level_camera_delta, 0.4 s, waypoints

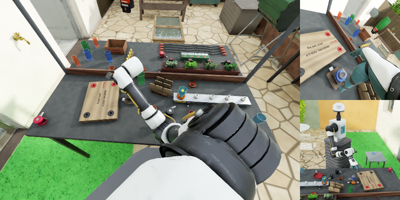R -147 541 513, -7 100 2, -47 -5 88, 96, tips 15 -12 123, 24 105 124, 6 106 125, -10 40 66, -21 39 60. Base. Head -43 54. Camera 1530, 0 81 58, 100 0 0

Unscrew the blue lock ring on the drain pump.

R520505501497509492500t500500500i499500500r500500500l500499501 B500500500
